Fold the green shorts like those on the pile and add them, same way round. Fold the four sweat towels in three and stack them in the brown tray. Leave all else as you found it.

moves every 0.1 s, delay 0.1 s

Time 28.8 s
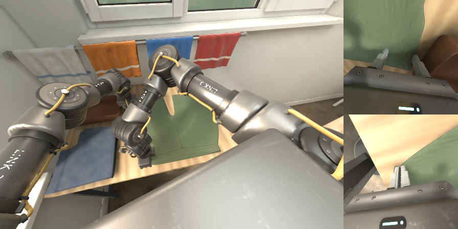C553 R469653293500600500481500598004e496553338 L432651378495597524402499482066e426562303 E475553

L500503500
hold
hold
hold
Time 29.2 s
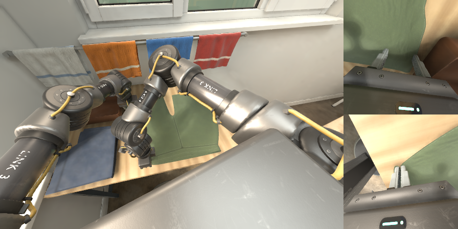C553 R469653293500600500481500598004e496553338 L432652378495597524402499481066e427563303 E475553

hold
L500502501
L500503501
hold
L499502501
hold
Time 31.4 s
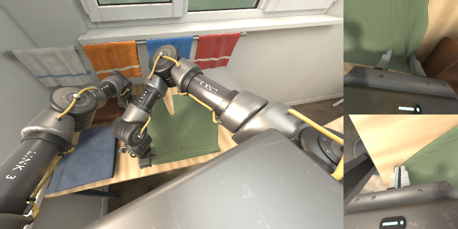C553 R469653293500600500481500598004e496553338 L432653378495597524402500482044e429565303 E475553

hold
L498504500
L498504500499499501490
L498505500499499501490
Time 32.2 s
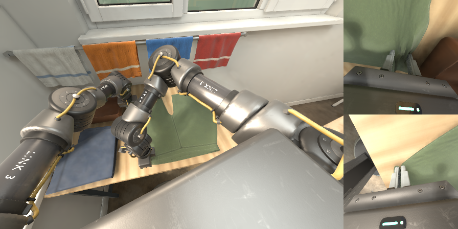C553 R469653293500600500481500598004e496553338 L432653378496597524402500482028e429565303 E475553

L499505500
hold
L499505500500500500490
hold
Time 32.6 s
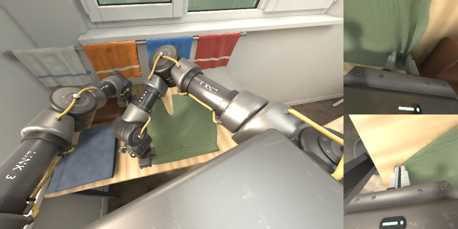C553 R469653293500600500481500598004e496553338 L432653378496597524402500481021e429565303 E475553

L499504500
hold
L499505500499500501492
hold
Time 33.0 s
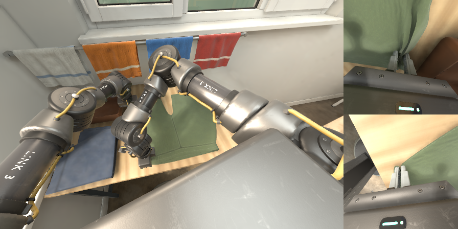C553 R469653293500600500481500598004e496553338 L432653378496597524402500481012e429565303 E475553

hold
hold
L499504500500500500495
L499504500500500500495
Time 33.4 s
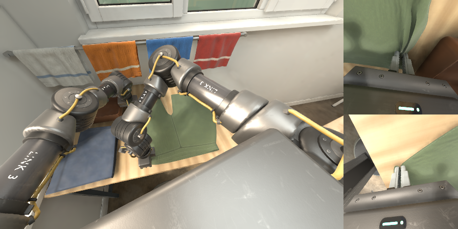C553 R469653293500600500481500598004e496553338 L432653379495597524402500481008e430565303 E475553

L499505500
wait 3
L499504500
hold
hold
R502497499500499500500 L500497498502499500500
R503491498500497500500 L501489497504498501500
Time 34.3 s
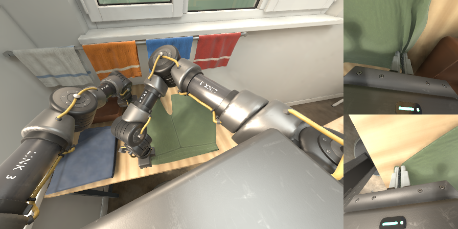C553 R469653293500600500481500598004e496553338 L432653378495597524402500482007e429565303 E475553

R504485498500495500500 L502481497506497501500
R504481497500494500500 L503477497507496502500
R506479497499494500500 L505474497508496502500
R507479497499494500500 L506473497509496502500
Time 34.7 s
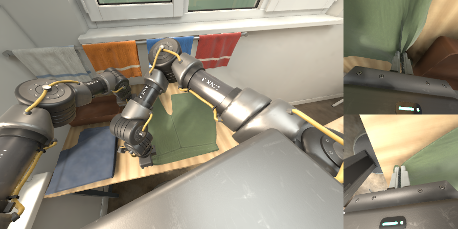C553 R471647292500600501474499597004e496549338 L434646377492595531403500477007e419558302 E475553

R508480498500494500500 L506473498508495501500
R509480498500493499500 L506473498507494502500
R511480497500493499500 L508474499507494502500
R512481498500494500500 L510474499507494502500
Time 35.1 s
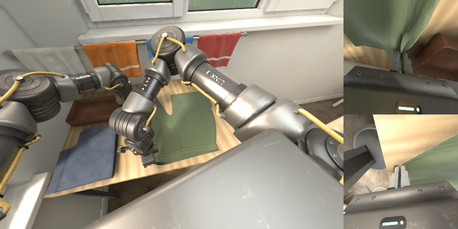C553 R474639291500600500466500594004e498542338 L436636375488591540404500471007e413550301 E475553

R513482497499494500500 L511475500506494502500
R512484498499494500500 L510476500506494502500
R512485498500494500500 L511479501506495502500
R511487498500495500500 L509481501505495502500
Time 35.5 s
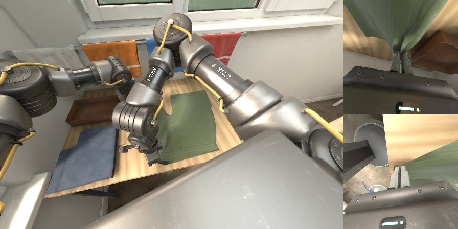C553 R479632291499600500458500591004e501535339 L440627375483587546407500464007e414545301 E475553

R507492498 L506488501
L503494501502498501500
R501500499 L500499501
hold
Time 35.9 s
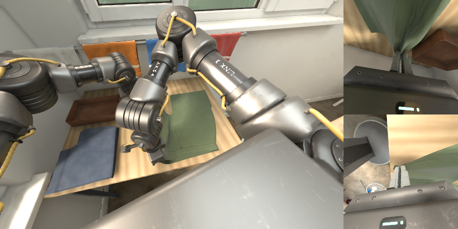C553 R481629291499600500455499589004e502532340 L442623375480585548408500461007e416542301 E475553

hold
hold
B501500495
B502500484
B504500469
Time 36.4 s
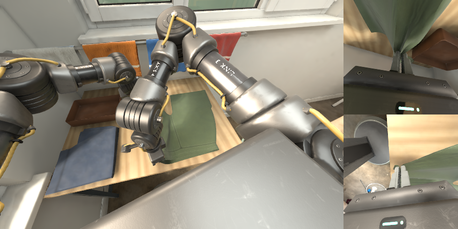C553 R481629291499600500455499589004e502532340 L442623375480585548408500461007e417542301 E475553

L501500502 B505500455
B507500444
L502500502 B508500434
R501500500 B509499428
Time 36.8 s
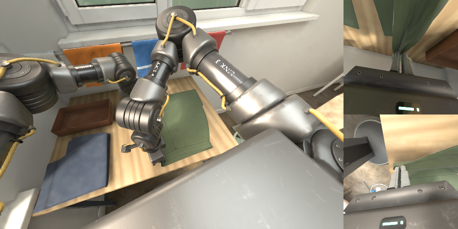C553 R481629291500600500455499589004e503532340 L443623375480585548408500461007e417542301 E475553

L501500501 B509499423
R501500499 L501499501 B510499420
B510499420
B509499423
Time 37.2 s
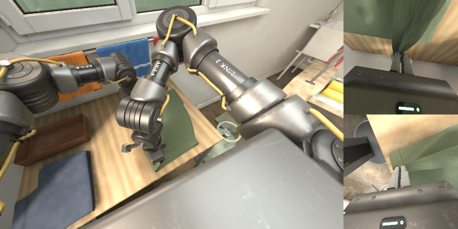C553 R482629291500600500455500589004e503532340 L443623375480585548408500461007e417542301 E475553

B509499428
L499499500 B508499437
B507499447
B505500459
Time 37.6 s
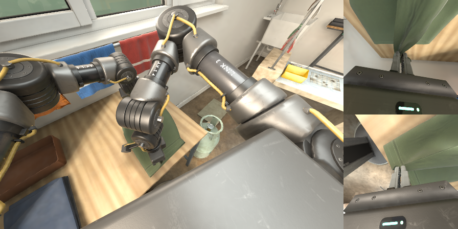C553 R481629291499600500455500589004e502532340 L443623375479585548408500461007e417542301 E475553

L498499500 B503500472
B501500485
R498500498500500499500 L497499499
hold
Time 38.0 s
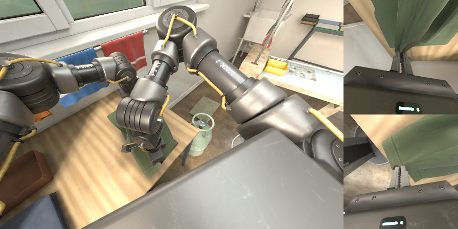C553 R481629291499600500455500589004e503532340 L443623375479585548408500461007e417542301 E475553

hold
hold
hold
hold
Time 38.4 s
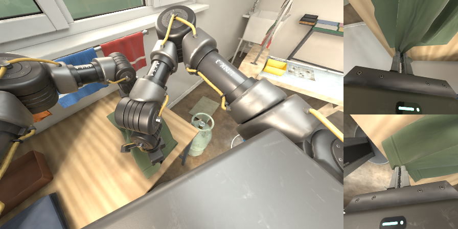C553 R481629291500600500455500589004e502532340 L443623375479585548408500461007e417542301 E475553

R500501499
Re500498500
hold
hold
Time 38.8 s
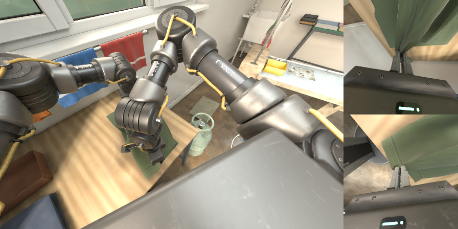C553 R481629291500600500455500589004e502532340 L443623375479585548408500461007e417542301 E475553

R500500500 L500500500500500500500
hold
L500500500
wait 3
R500496500500498500500 L494491497500498500500
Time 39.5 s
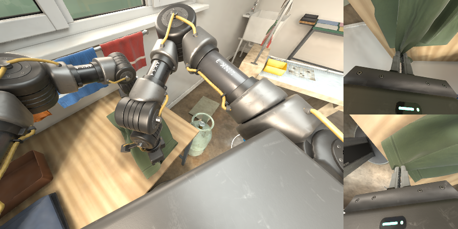C553 R481629291500600500455500589004e502531339 L443623375480585548408500460007e417542301 E475553

R500493501500495500500 L488483493500495500500
R500490502500494500500 L482477490501493501500
R500490501500493500500 L481477488501492501500
R500490502500493500500 L480477487500492500500e488480493
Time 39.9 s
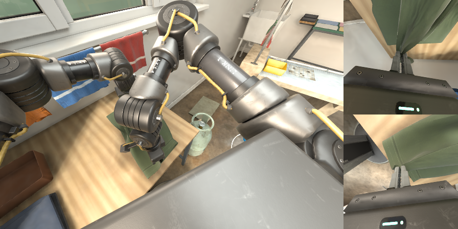C553 R481627291500600500451500587004e503529339 L439618373477585547410500456007e414539300 E475553

R499490502500493500500 L479478485500492500500e491473492
R499491502500493500500 L477481483500491501500e493469490
R498493501500492500500 L477484482500491501500e492473490
R498494500499492500500 L476486480500492500500e486479489
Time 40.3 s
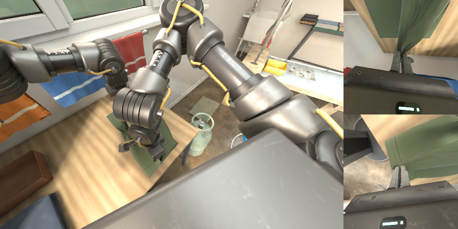C553 R481623292500600500443500582004e505526339 L431610367471585545416500446007e410529297 E475553

R497495500499493500500 L476487480500494500500e483481488
R497495500500494500500 L476490479500495500500e484480487
R497496499500494500500 L476490479500495500500e484482487
R497496498500494500500 L477492478499495500500e482487487
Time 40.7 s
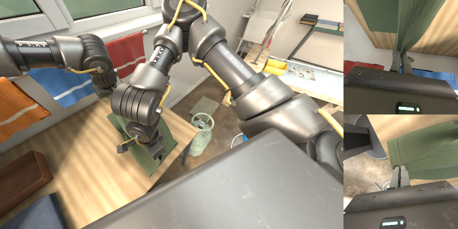C553 R480622292500600500435500576004e506524340 L421605360467585542421500439007e405521292 E475553

R496497498500494500500 L477494478499495500500e482490487
R496498498500494500500 L478496479500495500500e486488487
R496499498500495500500 L481497481500496500500e490486488
R498499499500497500500 L488498488500497500500e496489493
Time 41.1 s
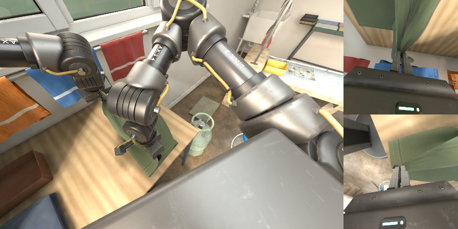C553 R478620292500600500429500570004e505523339 L412602351465585540425500434007e398516287 E475553

L495499494
hold
hold
hold
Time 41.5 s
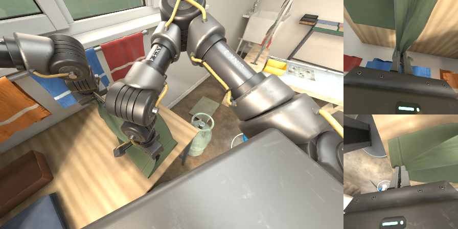C553 R478620291500600500427500568004e505523339 L409602348464585539427500432007e396513285 E475553

R500500499
hold
hold
hold
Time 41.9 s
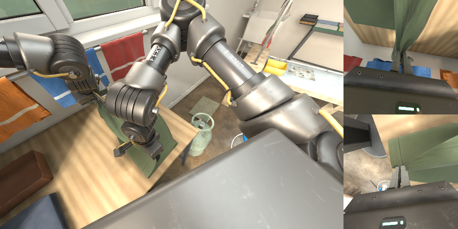C553 R478620291500600500427500568004e505523339 L409602348464585539427500432007e396513285 E475553

hold
hold
hold
hold
